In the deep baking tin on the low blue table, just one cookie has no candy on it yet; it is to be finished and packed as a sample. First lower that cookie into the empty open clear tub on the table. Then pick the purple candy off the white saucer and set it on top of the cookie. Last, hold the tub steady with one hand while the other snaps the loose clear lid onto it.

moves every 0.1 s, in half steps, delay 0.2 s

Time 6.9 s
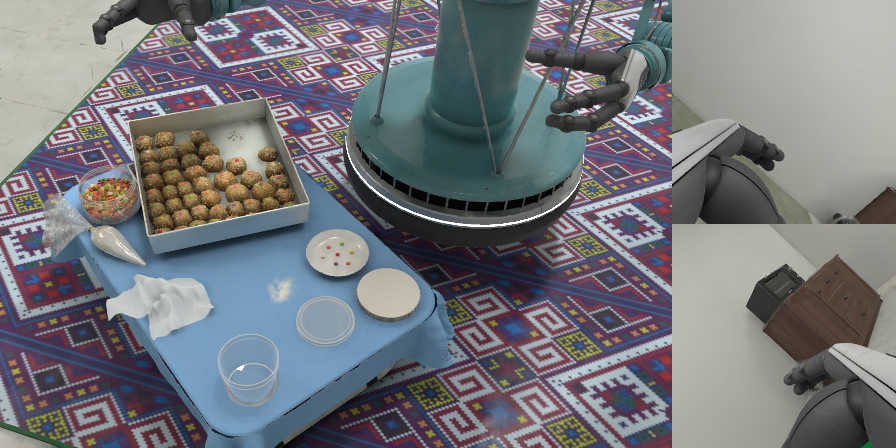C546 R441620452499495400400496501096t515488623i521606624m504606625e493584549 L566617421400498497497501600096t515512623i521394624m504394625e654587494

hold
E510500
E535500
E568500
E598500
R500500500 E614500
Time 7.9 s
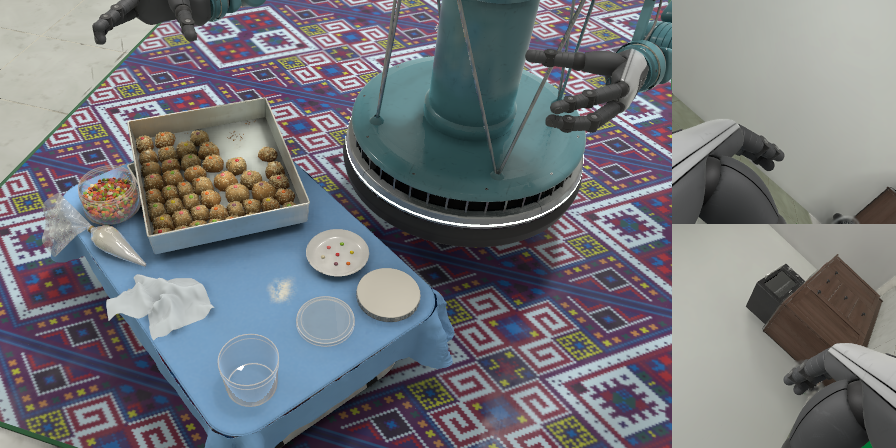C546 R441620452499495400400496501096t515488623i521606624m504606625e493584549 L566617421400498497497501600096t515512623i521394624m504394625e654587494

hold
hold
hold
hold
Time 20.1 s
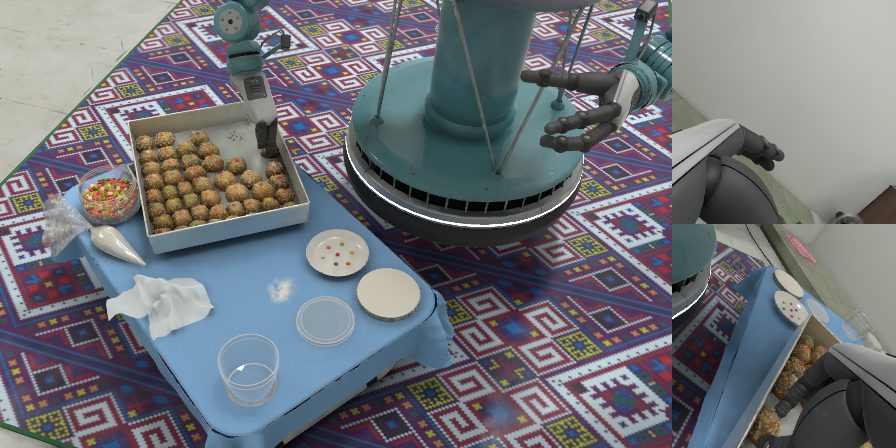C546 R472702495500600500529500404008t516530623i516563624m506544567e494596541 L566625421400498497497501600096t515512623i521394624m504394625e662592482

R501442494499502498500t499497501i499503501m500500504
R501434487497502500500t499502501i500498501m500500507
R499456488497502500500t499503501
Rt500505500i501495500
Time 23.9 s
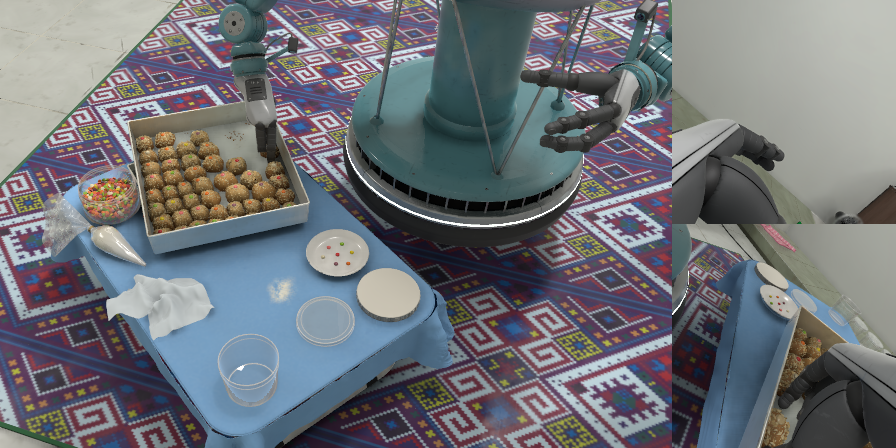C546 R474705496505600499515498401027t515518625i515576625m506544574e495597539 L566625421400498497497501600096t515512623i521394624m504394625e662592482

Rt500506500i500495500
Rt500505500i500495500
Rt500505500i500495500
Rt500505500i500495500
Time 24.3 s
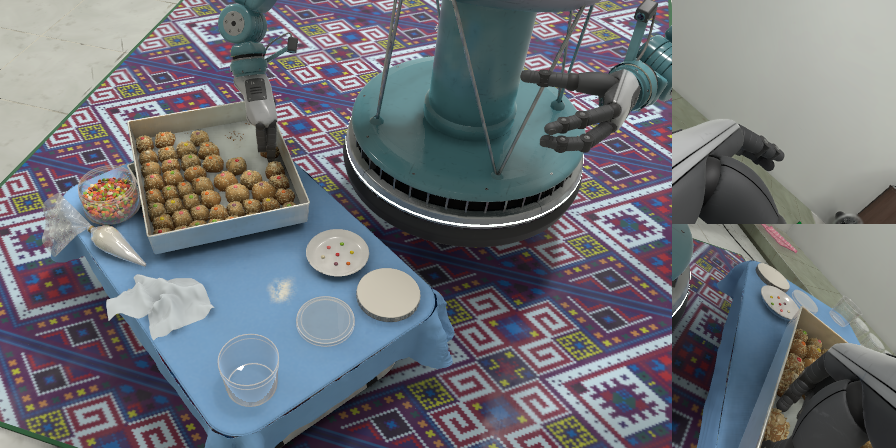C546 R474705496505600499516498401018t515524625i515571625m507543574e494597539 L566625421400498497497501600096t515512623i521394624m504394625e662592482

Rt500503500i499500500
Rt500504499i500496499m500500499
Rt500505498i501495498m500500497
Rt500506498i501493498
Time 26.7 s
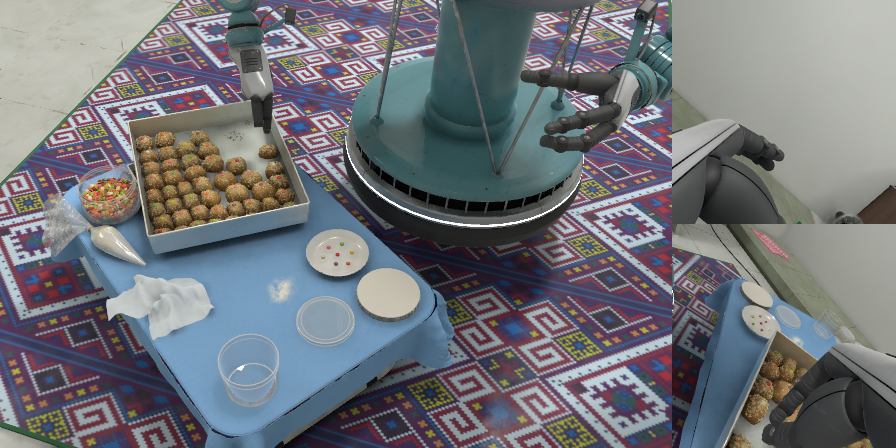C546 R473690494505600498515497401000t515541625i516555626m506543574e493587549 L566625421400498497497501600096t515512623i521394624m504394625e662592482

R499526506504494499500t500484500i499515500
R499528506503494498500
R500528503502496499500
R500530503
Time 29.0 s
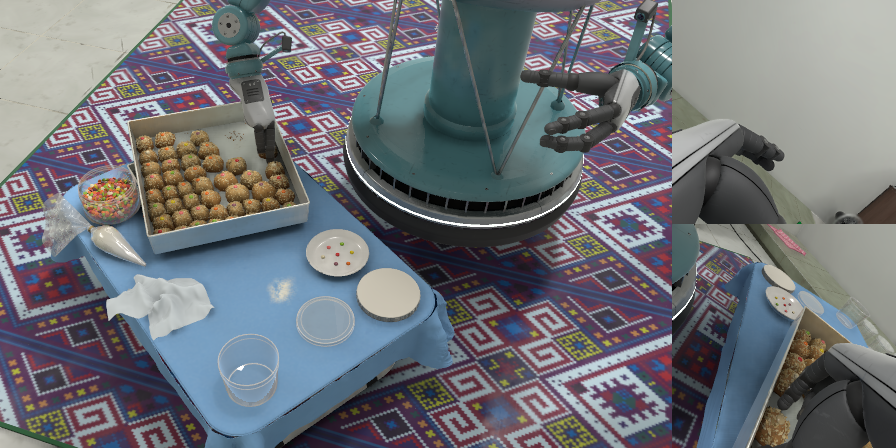C546 R473705495507600502521501402022t515521625i515573626m506543574e491597539 L566625421400498497497501600096t515512623i521394624m504394625e662592482

Rt500505500i500493500
Rt500502500i500495500
Rt500504498i500495498m500500499
Rt501506498i501494498m500500497
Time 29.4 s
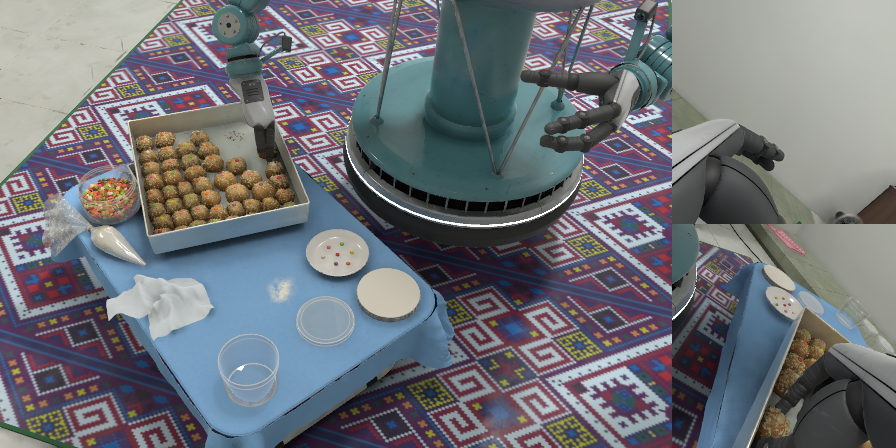C546 R473705495507600502521501402014t515527625i515567626m506543574e491597539 L566625421400498497497501600096t515512623i521394624m504394625e662592482

Rt501509498i501492498
Rm500500497
Rt500508499m500500497
Rm500500497
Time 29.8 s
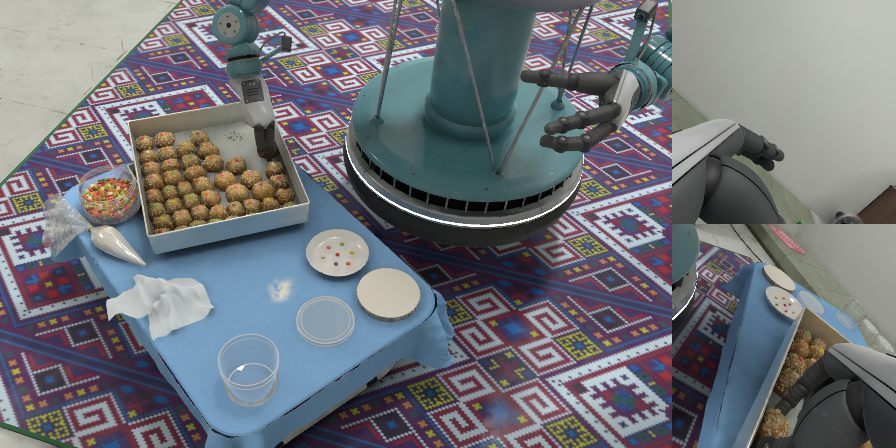C546 R473705495507600502521501402013t515527624i515565626m506544572e491597539 L566625421400498497497501600096t515512623i521394624m504394625e662592482

hold
Rm500500497
hold
hold
hold
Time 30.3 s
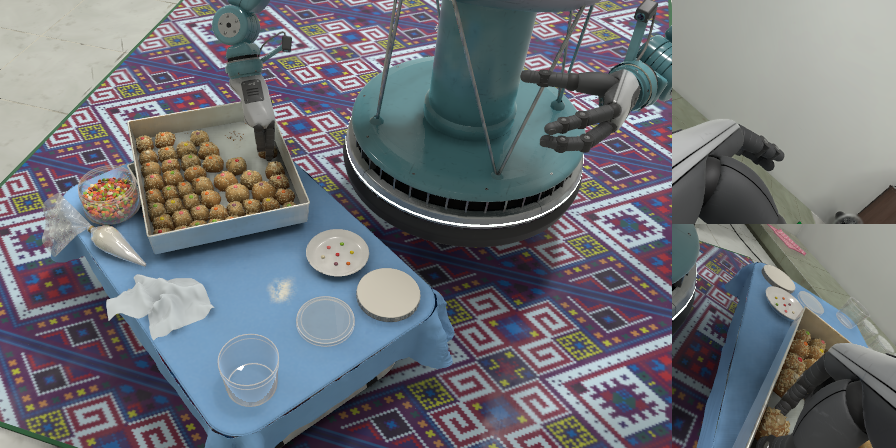C546 R473705495507600502521501402012t515527625i515565626m506544567e491597539 L566625421400498497497501600096t515512623i521394624m504394625e662592482

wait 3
Rt500504499i500496499
R500500500499500498500t499500500i500499500
Rt500499500i500501500
Rt500498500i500502500
R500502500t500498500i500502500
Rt500497500i500503500
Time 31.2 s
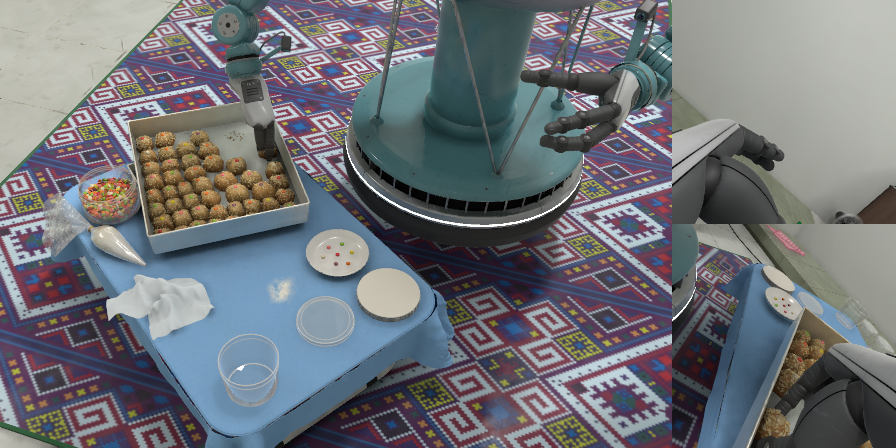C546 R473705495507600502521500402015t515525625i515567626m506544567e491597539 L566625421400498497497501600096t515512623i521394624m504394625e662592482

R500502500t500495500i500506500m500500502
R500504500i500506499m500501504
Rt500498499
Ri500504500m500501504
Ri500501500m500499504
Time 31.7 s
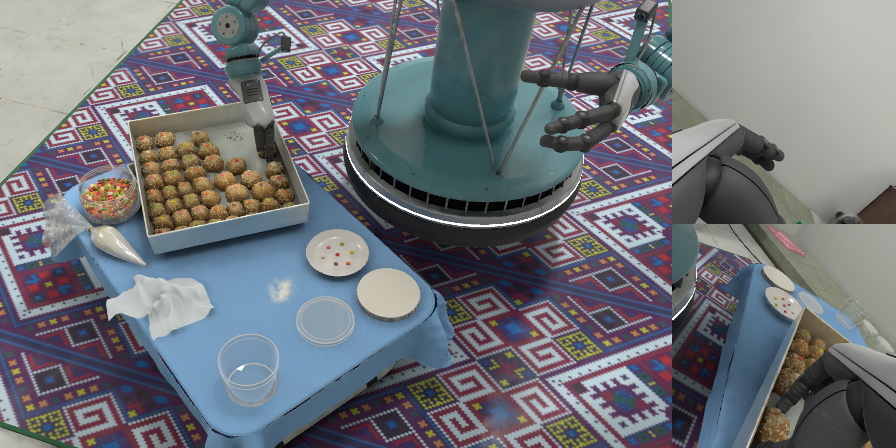C546 R473705495507600502521500402022t515521625i515571625m506544569e491597539 L566625421400498497497501600096t515512623i521394624m504394625e662592482

Rt500502500m500499504
Rt501506499i501496499m500499501
Rt501512498i501490498m500500497
hold
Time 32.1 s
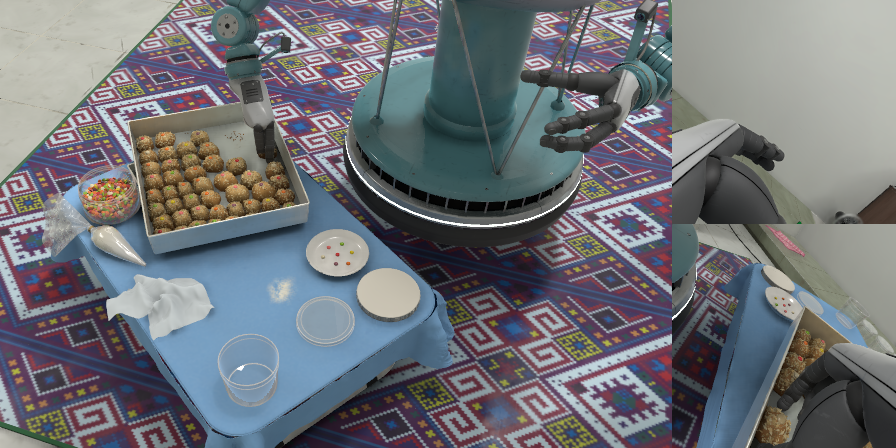C546 R473705495507600502521500402021t515522624i515573625m506543574e491597538 L566625421400498497497501600096t515512623i521394624m504394625e662592482

R500502500t500500501i500500501m500500497
R500502500501500502500t500499501i500501501m500500497
Rm500500497
Rt500502500i500499500
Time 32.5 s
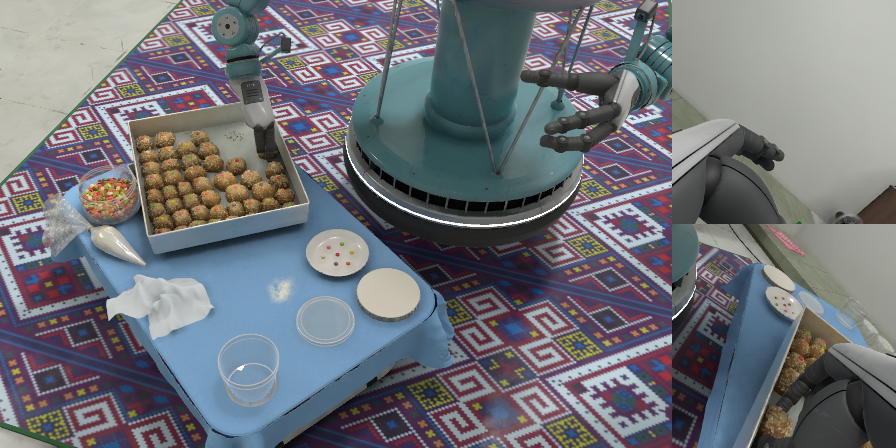C546 R473705495507600502521500402013t515528624i516568624m506543570e491597538 L566625421400498497497501600096t515512623i521394624m504394625e662592482

Rt500503500
hold
hold
Ri499498500
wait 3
R498502501t500504499i500498500m500500501
R498500501
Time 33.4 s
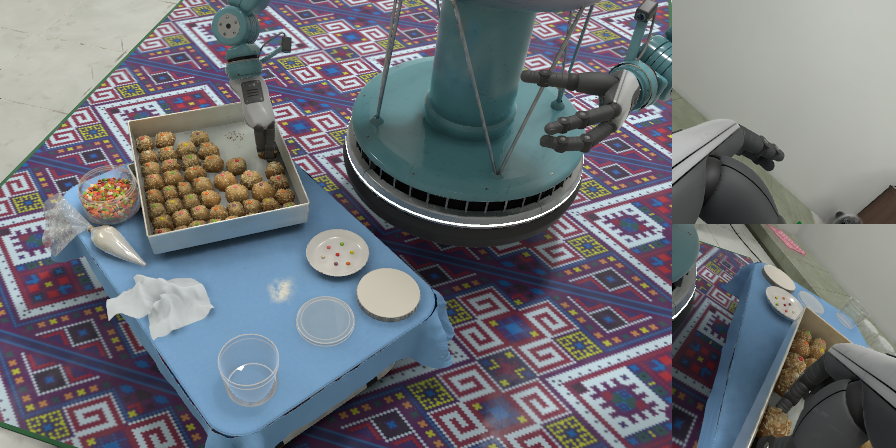C546 R473705495507600502521501402013t515528624i515568625m506543567e491597539 L566625421400498497497501600096t515512623i521394624m504394625e662592482

R500496500
R500492500
R500488500i500496499
R500486500
R500490500
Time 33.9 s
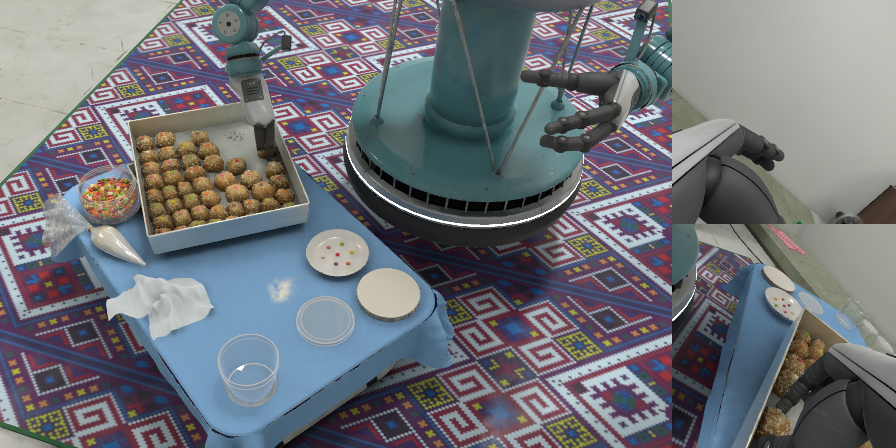C546 R473704495507600502521501402012t515529624i515568625m506543568e491596540 L566625421400498497497501600096t515512623i521394624m504394625e662592482

hold
Ri501497500
hold
hold
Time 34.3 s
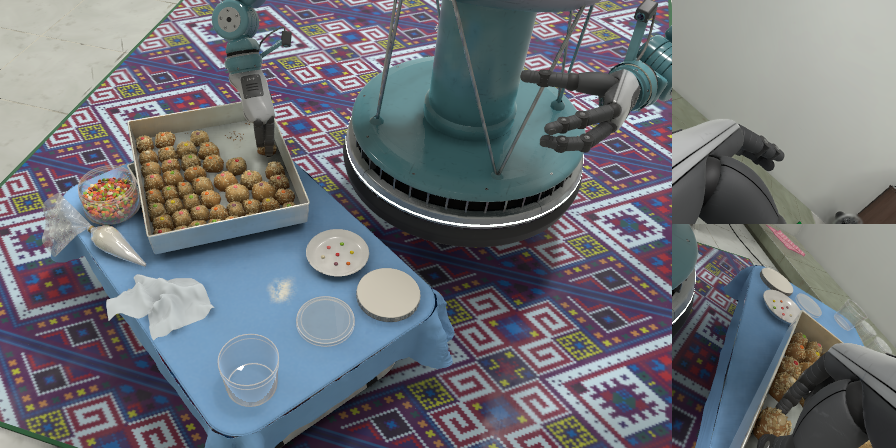C546 R473702495507600502521501402012t515529624i515568625m506543568e491595541 L566625421400498497497501600096t515512623i521394624m504394625e662592482

R499492498
R499484498
R498472501
R499460498
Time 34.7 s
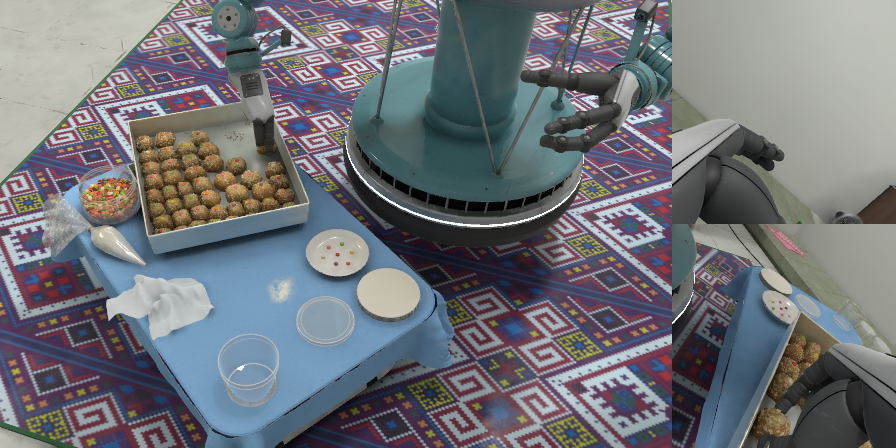C546 R473701495507600502521501402012t515529624i516568625m506543568e491594542 L566625421400498497497501600096t515512623i521394624m504394625e662592482

R496450488497502500500
R498446474
R499456448494506499500
R502472424492508499500
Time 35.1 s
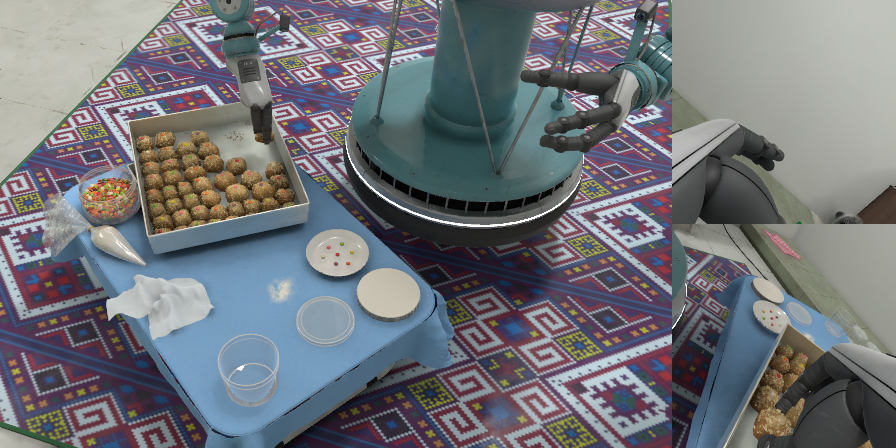C546 R472691493507600501520500402012t515529624i516568625m506543568e490588548 L566625421400498497497501600096t515512623i521394624m504394625e662592482

R504486410490510500500
R505494405490510500500
R506498404490510500500
R505498402492510499500
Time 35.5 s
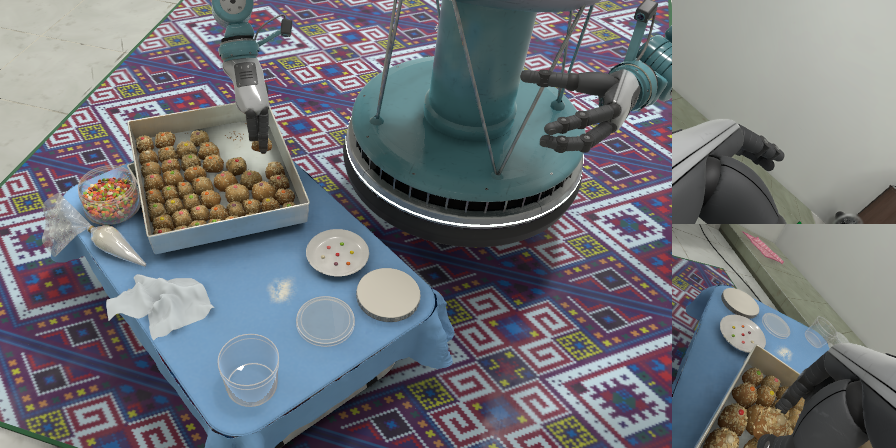C546 R473687475507600495513494401012t515529624i516567625m506543568e489591545 L566625421400498497497501600096t515512623i521394624m504394625e662592482

R505498402492510499500
R505498402490510500500
R506498404490512500500
R506496404492512499500
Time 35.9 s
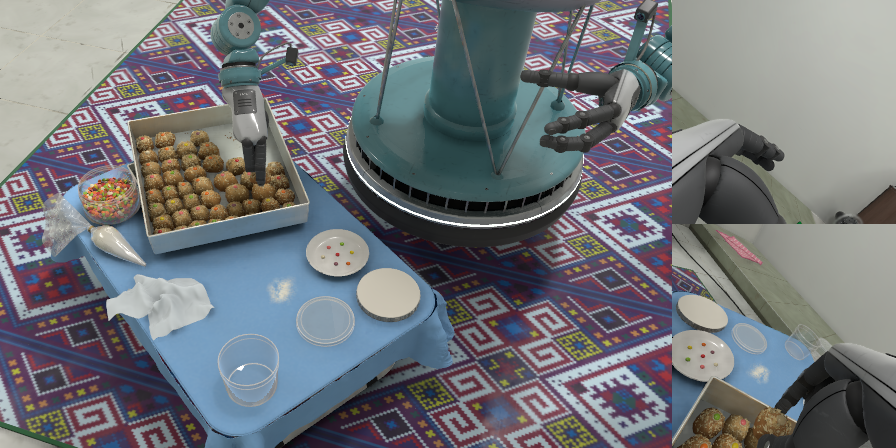C546 R474687454507599488506487401012t515529624i516567625m506543568e490599535 L566625421400498497497501600096t515512623i521394624m504394625e662592482

R506498404492510499500e503534443
R506498404493510500500e490530443
R505500405497510500500e493528436
R505500402500510497500e501528427
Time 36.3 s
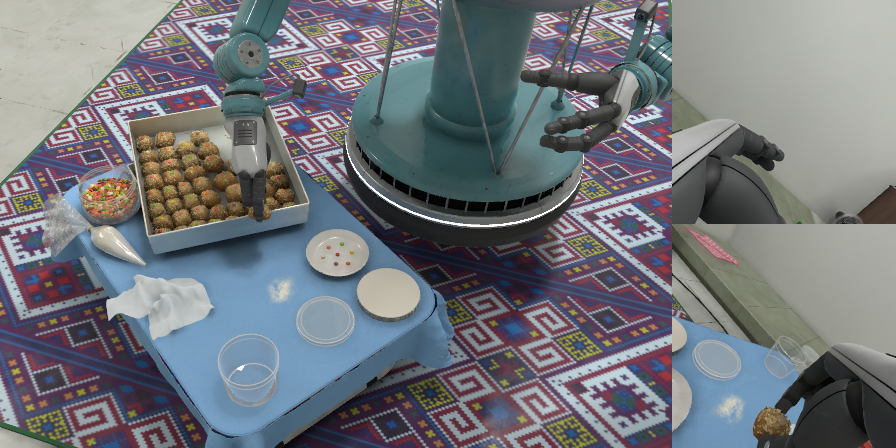C546 R475686433506598481498482402012t515529624i516567625m506543568e491607523 L566625421400498497497501600096t515512623i521394624m504394625e662592482

R505500402503512498500e505526419
R505502402507512500500e505524415
R502502402507512500500e501518410
R505502402507512500500e497512408
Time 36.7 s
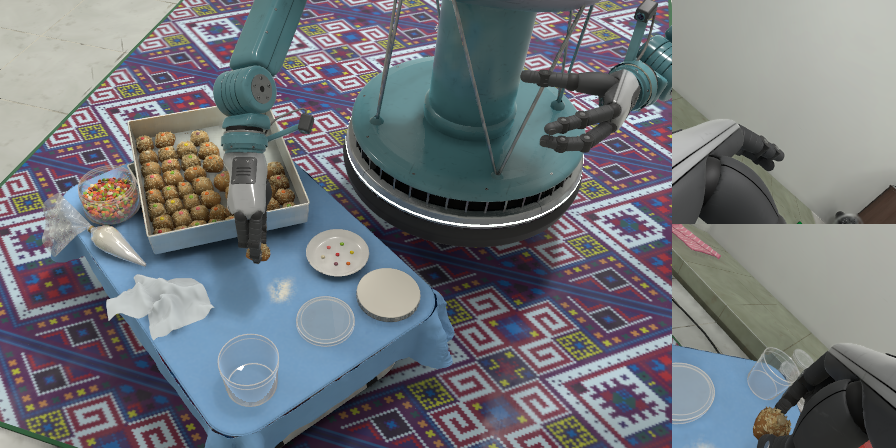C546 R476687412506598483490484402012t515529624i516567625m506543568e491612506 L566625421400498497497501600096t515512623i521394624m504394625e662592482

R504500403507510500500e492504407
R504502408507510500500e489498407
R503502416506510498500e486492413
R501500427504508499500e495490422
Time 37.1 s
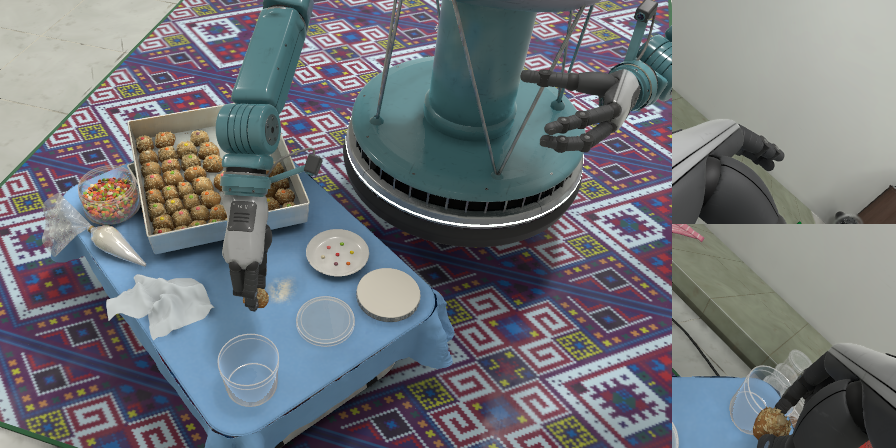C546 R477687392505599488482489402012t515529624i516567625m506543568e490614486 L566625421400498497497501600096t515512623i521394624m504394625e662592482

R502500442503506500500e503488433
R503500453503506500500e509488444
R501500467
R501500477502504499500
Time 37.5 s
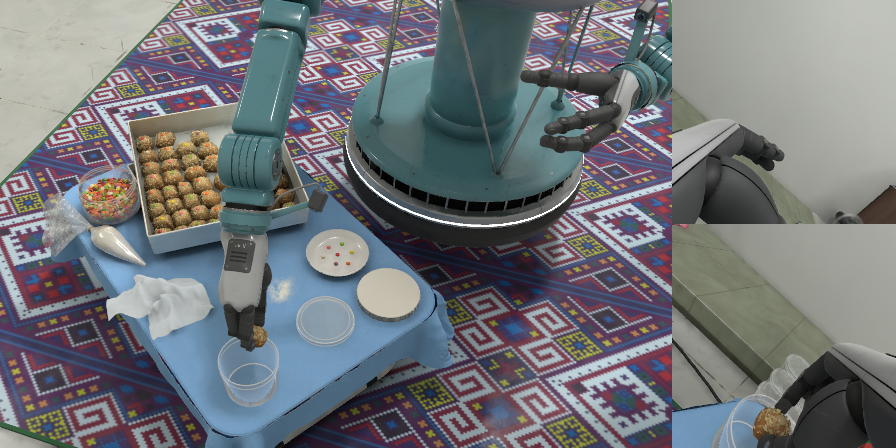C546 R478687379505599491477492403012t515529624i516567625m506543568e489611472 L566625421400498497497501600096t515512623i521394624m504394625e662592482

R500500490
hold
hold
R500500500
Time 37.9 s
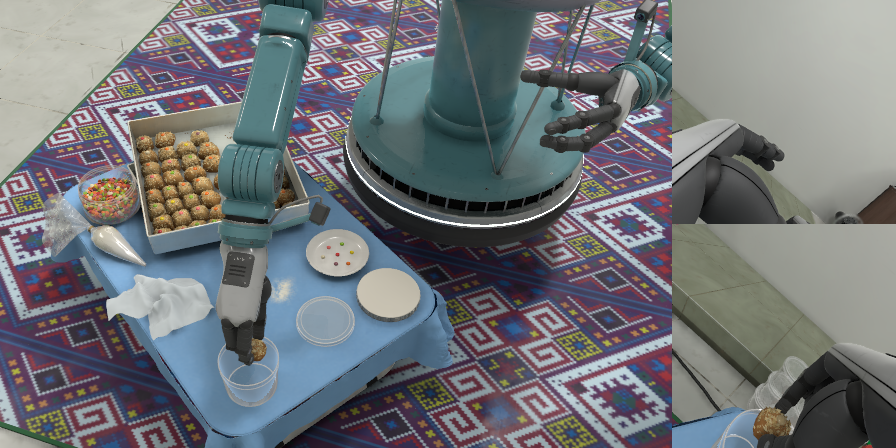C546 R478687376505600491475493403012t515529624i516567625m506543568e490610468 L566625421400498497497501600096t515512623i521394624m504394625e662592482

hold
R499506498507500502500
R499514498515500507500
R499524496519500509500
R499532496518500507500
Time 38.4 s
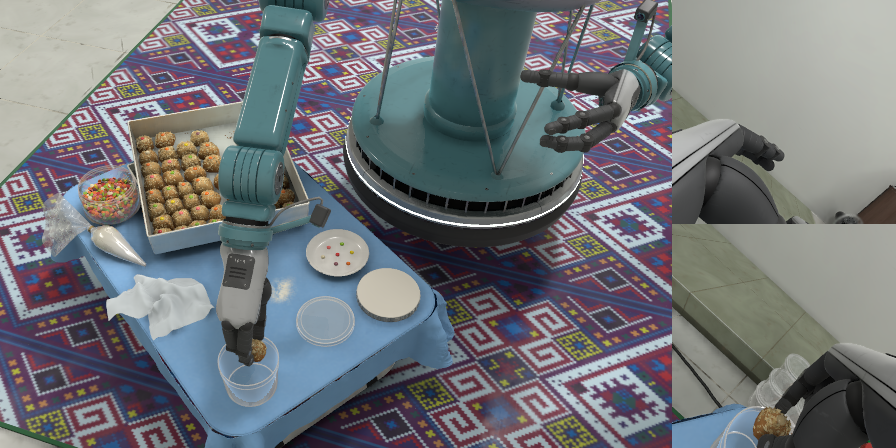C546 R478689376503600496475497403012t515529624i516567625m506543568e491609465 L566625421400498497497501600096t515512623i521394624m504394625e662592482

R500528497512498503500
R500520500
R498518501501500502500
R500518500
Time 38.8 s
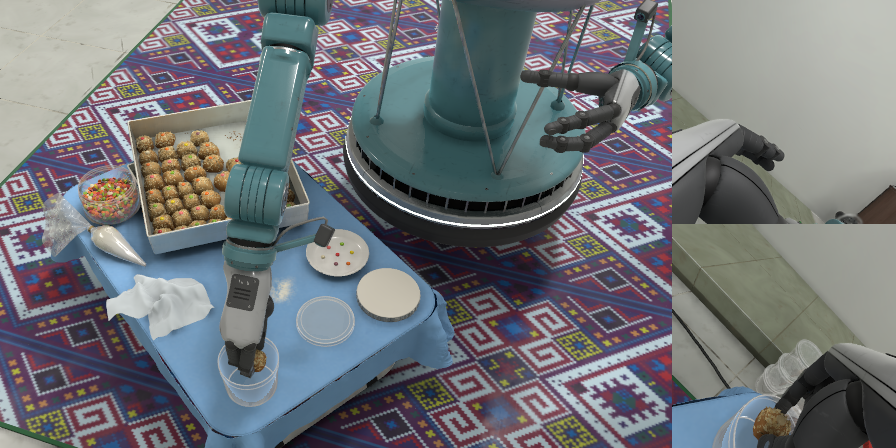C546 R477695376500600506476505403012t515529624i516567625m506543568e491606456 L566625421400498497497501600096t515512623i521394624m504394625e662592482

R502516499
R500514500
hold
hold
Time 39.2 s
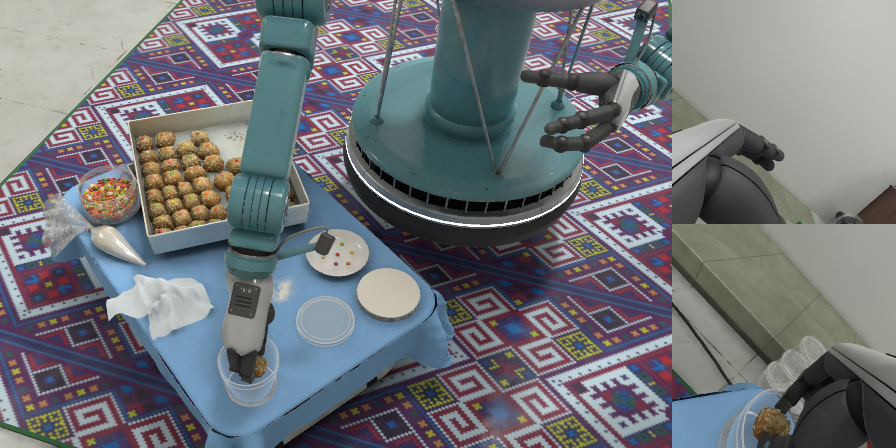C546 R477698376499600505475505403012t515529624i516567625m506543568e490603452 L566625421400498497497501600096t515512623i521394624m504394625e662592482

hold
hold
Rt500502500
Rt500501500i500499500
Rt500499500i500501500
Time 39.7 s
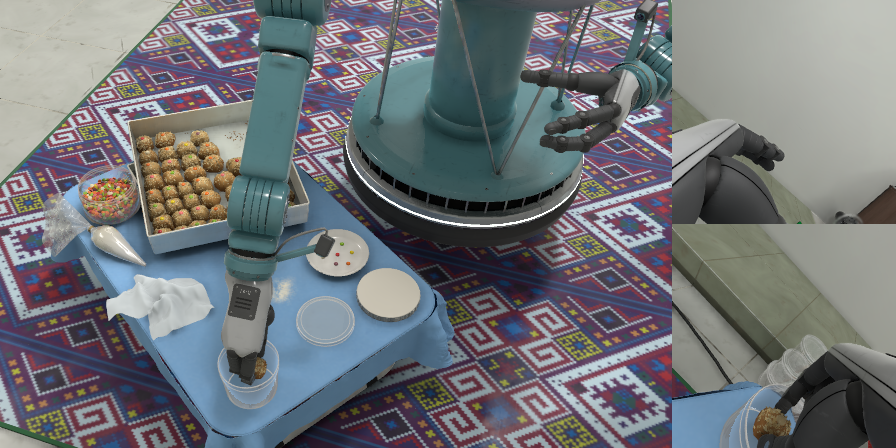C546 R477698376499600505476505403012t515529624i516567625m506543568e490603452 L566625421400498497497501600096t515512623i521394624m504394625e662592482

Rt500499500i500502500
Rt500498500i500502500
Rt500497500m500500502
Rt500497500
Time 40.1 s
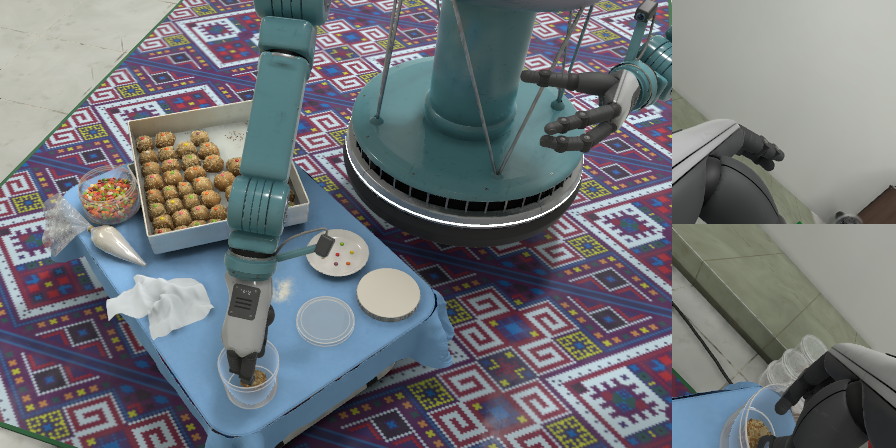C546 R477698376499600505476505403014t515528624i516569626m506543568e490603452 L566625421400498497497501600096t515512623i521394624m504394625e662592482

Rt500497500m500501503
Rm500500502
Rm500500502
Ri499500500m500500502
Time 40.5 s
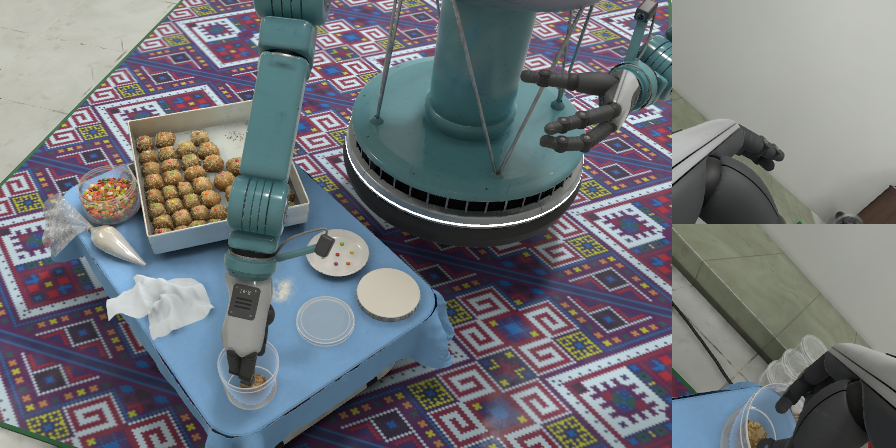C546 R477698376499600505476505403016t515525624i516570626m506543571e490603452 L566625421400498497497501600096t515512623i521394624m504394625e662592482

Rm500500502
Rt500498501
hold
R500498500t501498501
R500488500
R500476500497500500500
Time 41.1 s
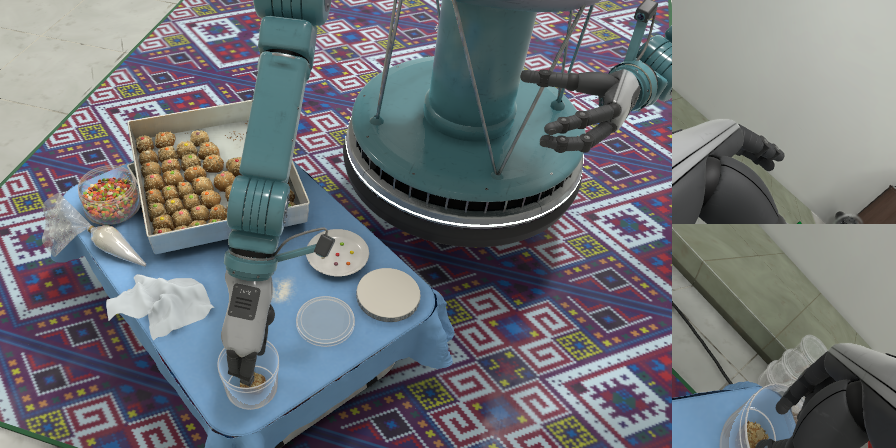C546 R477698376499600505476505403017t515524625i515569626m506543573e490603452 L566625421400498497497501600096t515512623i521394624m504394625e662592482

R501460502494500499500t500500499m500500501
R501454502492500499500
R498460501
R498474501497502500500
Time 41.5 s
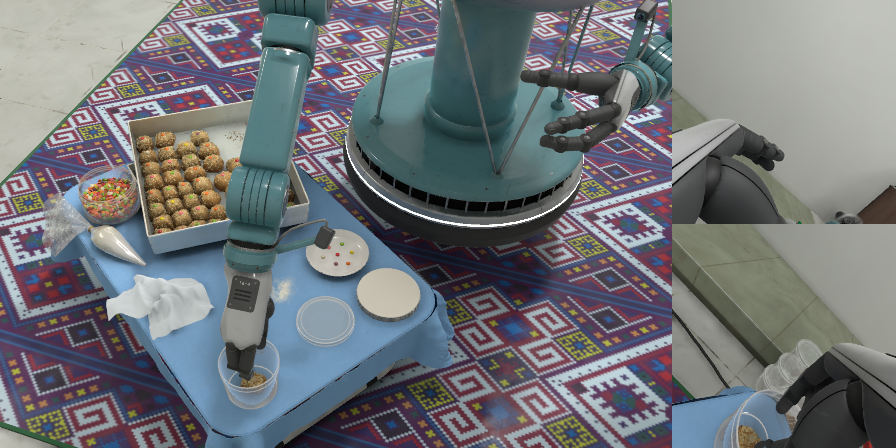C546 R477692376500600503476503403018t516523625i515570626m506543574e492608462 L566625421400498497497501600096t515512623i521394624m504394625e662592482

hold
hold
hold
Ri500501500
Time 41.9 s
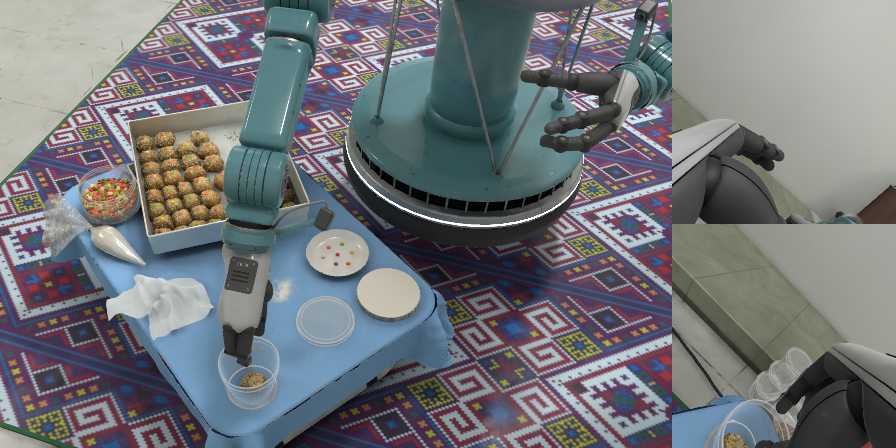C546 R477687376500600501475501403018t515523624i515570626m506543574e492609464 L566625421400498497497501600096t515512623i521394624m504394625e662592482

Rt499494501i501508501m499500508
Rt499482502i500521501m498507527
Rt500472501i502526500m497533546
Rt501472498i505526498m497557542
Rt501480497i506517498m498549525
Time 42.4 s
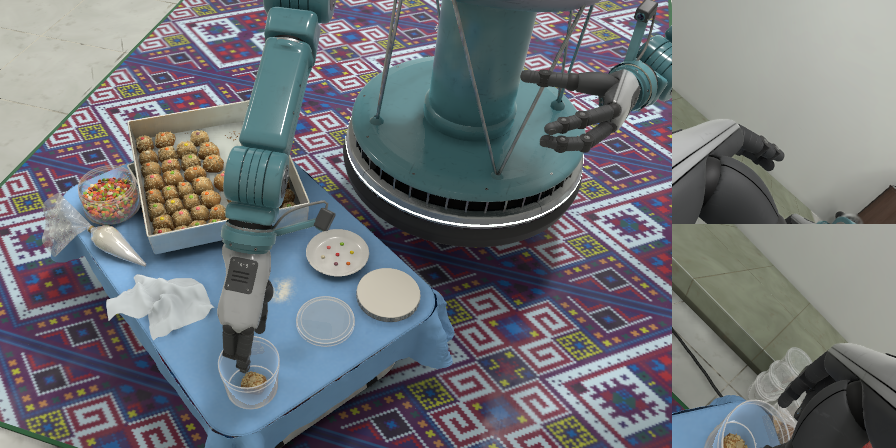C546 R477687376500600501475501403046t515508626i515588627m505549601e492609464 L566625421400498497497501600096t515512623i521394624m504394625e662592482

Ri504510498m502533507
Rm502516500
hold
Rt500501500i500499500m500501499
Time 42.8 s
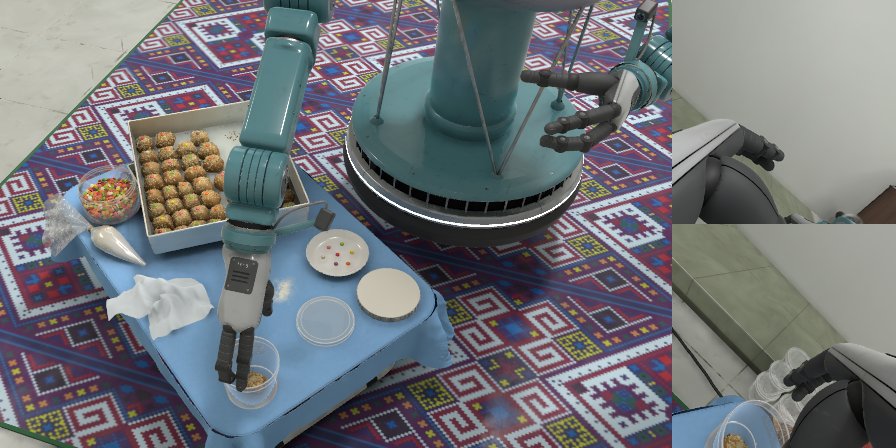C546 R477687376500600501475501403096t516488623i521605624m504601626e492609464 L566625421400498497497501600096t515512623i521394624m504394625e662592482

R497508500496504501500m500501500
R493520498491508501500t500515503i500490503m500493500
R492532499490510503500t499503501i500497501m500497500
R492536499491510504500e500492480
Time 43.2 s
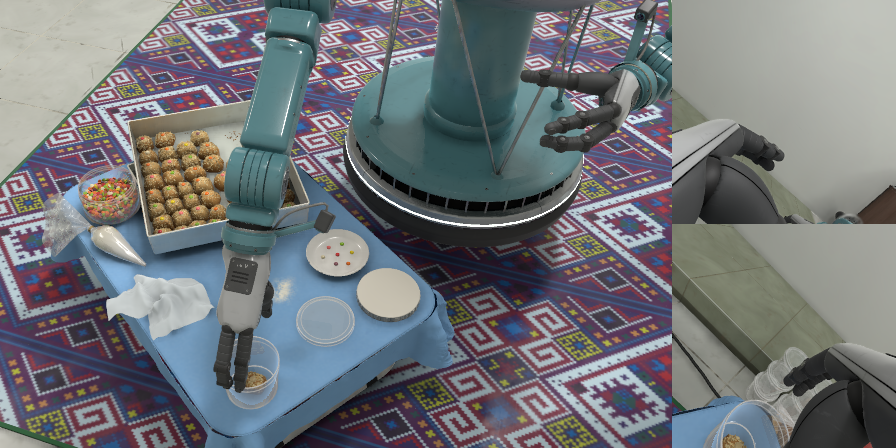C546 R477689376500600498472498404096t516491624i521603625m504604626e493609464 L566625421400498497497501600096t515512623i521394624m504394625e662592482

R497534500494506502500m500501500e495490476
R498528501e492488476
R500524500e494488472
R500520500e496486471
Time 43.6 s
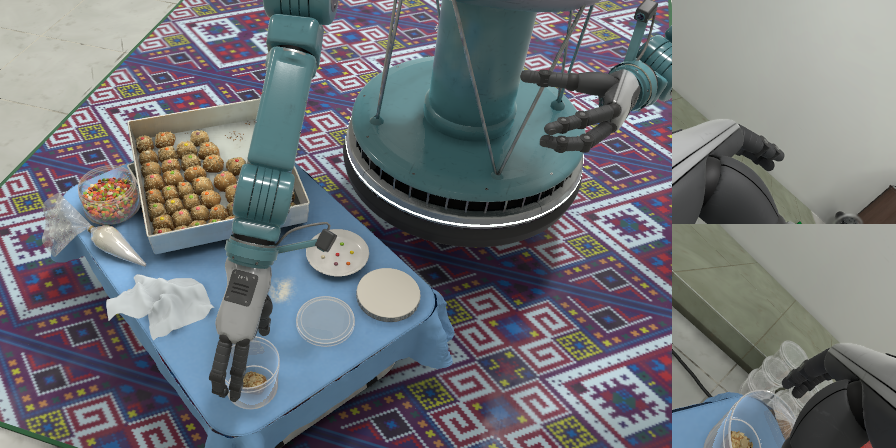C546 R476696375498600493468493406094t515492624i521601626m504601625e492607459 L566625421400498497497501600096t515512623i521394624m504394625e662592482

R501514502e496488478
Re497494490
hold
hold
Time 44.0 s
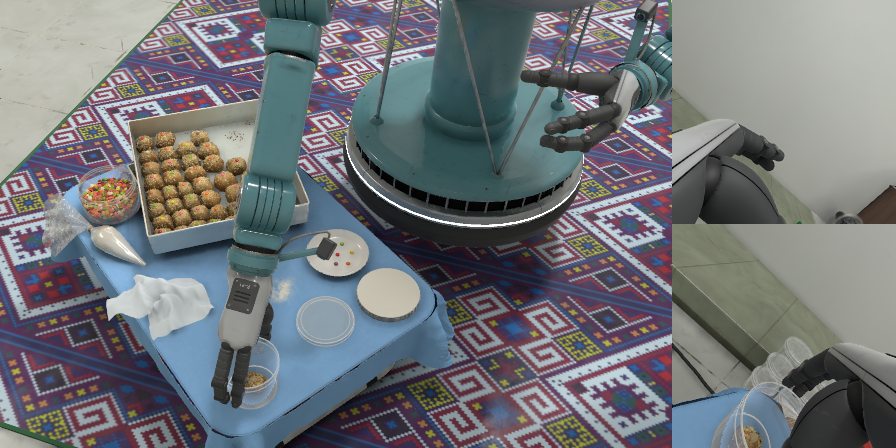C546 R476699376498600493468493406094t515492624i521601625m504601625e491605455 L566625421400498497497501600096t515512623i521394624m504394625e662592482

Rt500504500i500496500m500496500
Rt500509500i500491500m500491500
Rt500511500i500489500m500488500
Rt500511500i500490500m500488500
Rt500501500i500501500m499500500
Rt500504501i500499501m500501500
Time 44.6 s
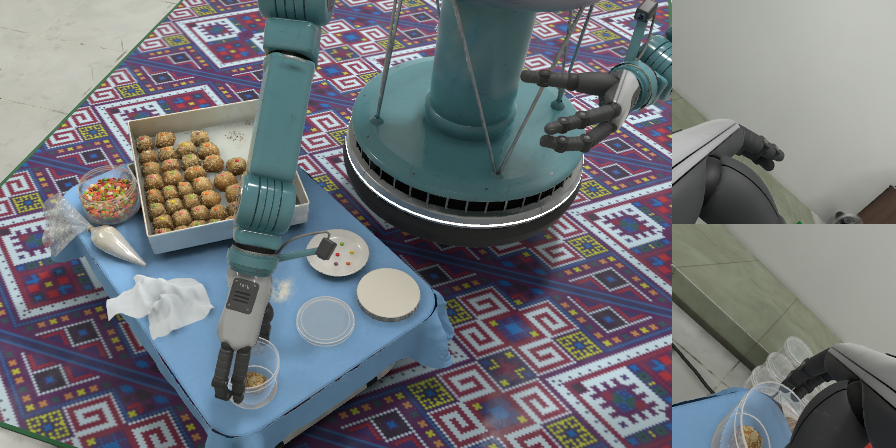C546 R476699375498600493468493406076t515501625i521592626m504592625e491605455 L566625421400498497497501600096t515512623i521394624m504394625e662592482

Rt500507501i500497501m500501500
Rm500499500
Ri500495500m500498500
hold
Rt501506500
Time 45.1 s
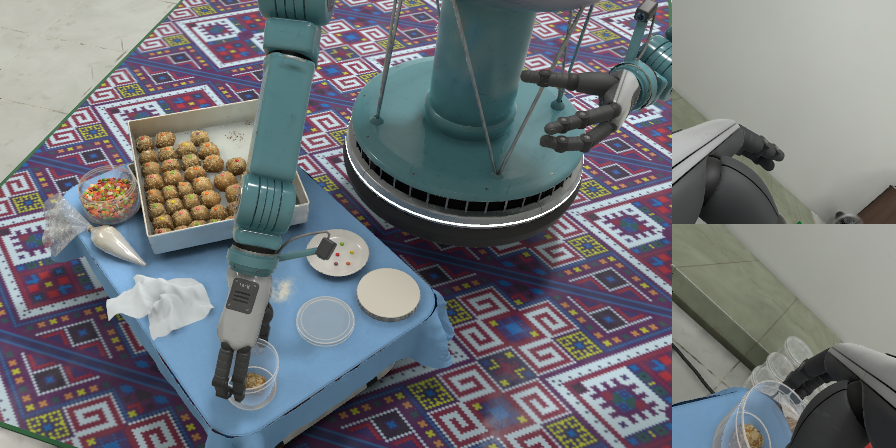C546 R476699375498600493468493406074t515503625i521592626m504592626e491605455 L566625421400498497497501600096t515512623i521394624m504394625e662592482

hold
Rm500498500
hold
Re493500500
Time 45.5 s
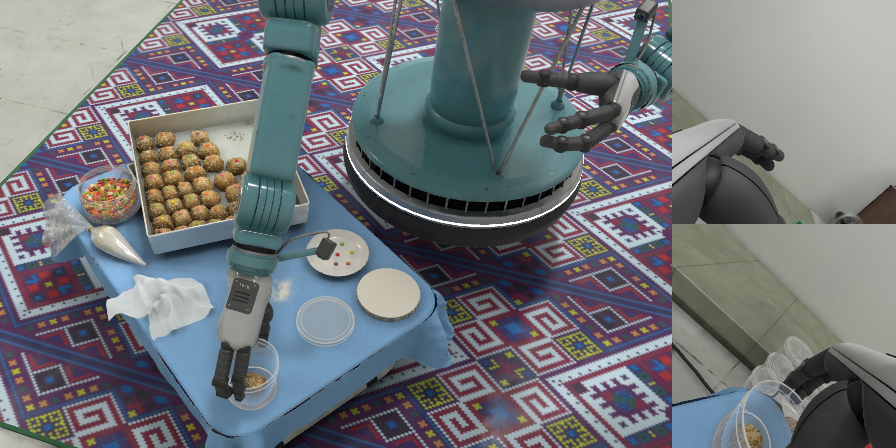C546 R476699375498600493468493406074t515503625i521591626m504591626e491605455 L566625421400498497497501600096t515512623i521394624m504394625e662592482

hold
R499500498t500507500i500495500m500497500e484500502
Re480500500
hold
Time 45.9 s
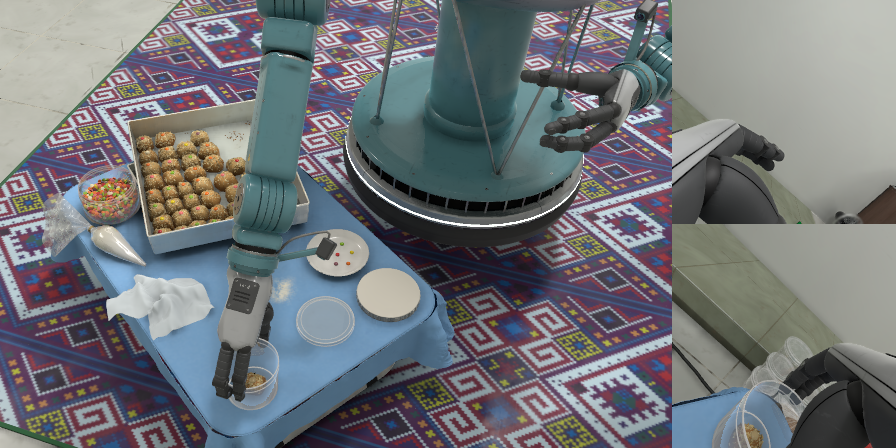C546 R476699375498600493468493406074t515503625i521591626m504591626e490605455 L566625421400498497497501600096t515512623i521394624m504394625e662592482

Re484496499
hold
Re482494496
R501498502
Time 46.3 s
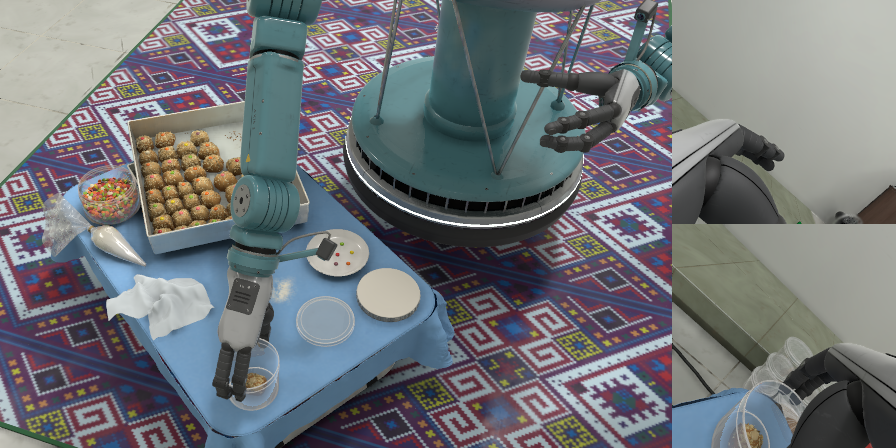C546 R475699375498600493468493406073t515503624i521591626m504591626e486604455 L566625421400498497497501600096t515512623i521394624m504394625e662592482

R498492504
R505484504
R508474507e470512540
R515468514497496502500e469514550
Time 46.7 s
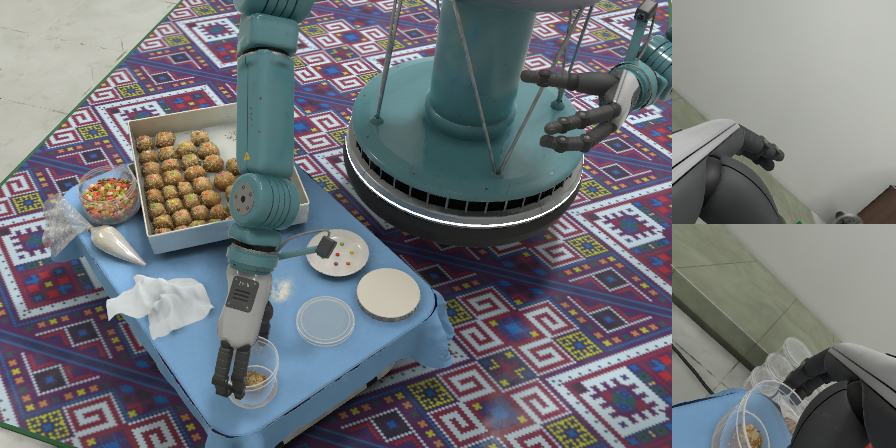C546 R476697376498600493468493406073t515503624i521591626m504591626e483605458 L566625421400498497497501600096t515512623i521394624m504394625e662592482

R522472523492494506500e479518560
R527478527485490511500
R531488529482488513500
R532492531482488513500
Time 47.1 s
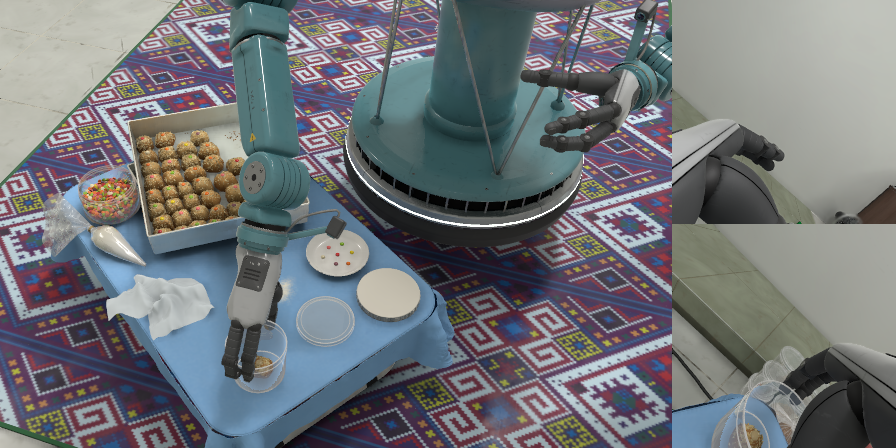C546 R480692380494599487472486405073t515503624i521591626m504591626e479609470 L566625421400498497497501600096t515512623i521394624m504394625e662592482

R535494531482486513500
R532496531481486514500
R532496531481486514500e531512549
R534496532482488516500e518506541
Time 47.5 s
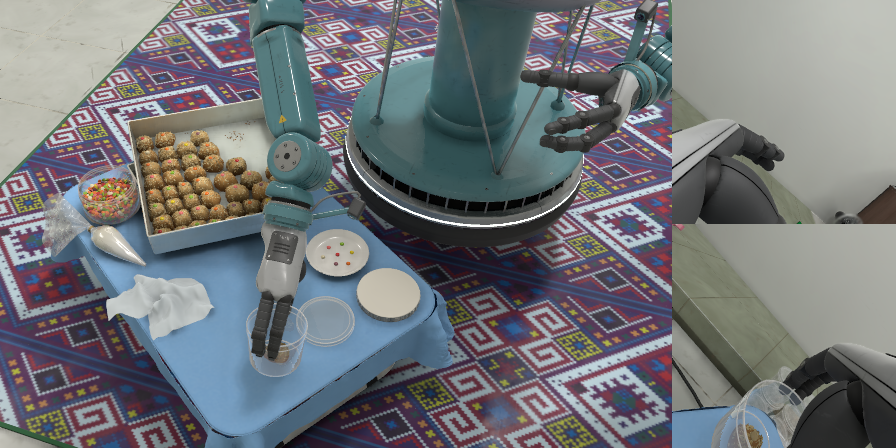C546 R486690386486595473484471406073t515503624i521591626m504591626e484613482 L566625421400498497497501600096t515512623i521394624m504394625e662592482

R531496532482488516500e505502534
R532496531481486514500
R532496531481486514500
R532496531481486514500
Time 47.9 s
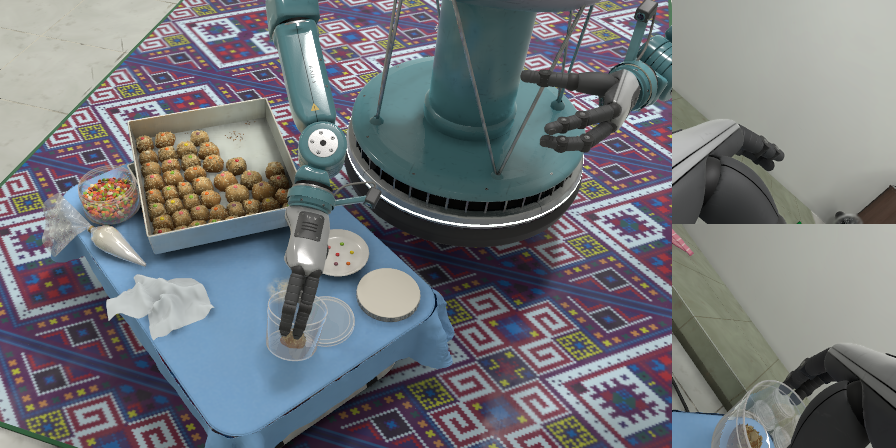C546 R493689392480589459496458410073t515503624i521591626m504591626e486613489 L566625421400498497497501600096t515512623i521394624m504394625e662592482

R531496529482486513500
R526496526484488512500
R521498522487490509500
R517498517489492508500
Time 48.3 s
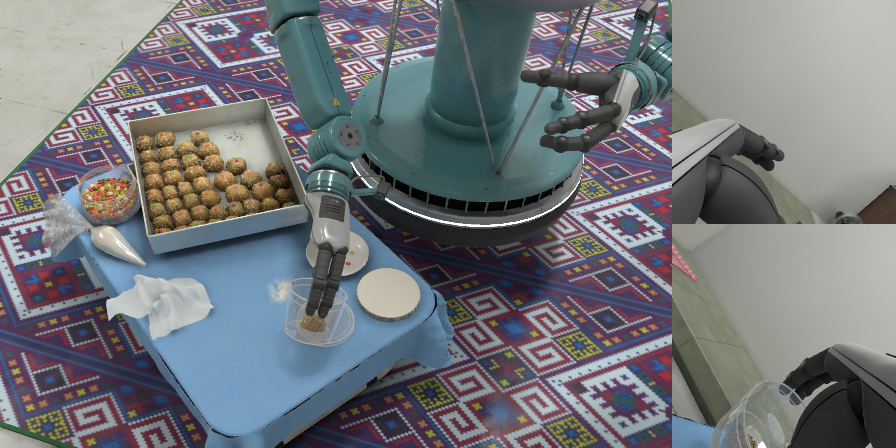C546 R499687397476580446509446416073t515503624i521591626m504591626e484613492 L566625421400498497497501600096t515512623i521394624m504394625e662592482

R513498511492496506500
R508500507
hold
R500500500500498500500
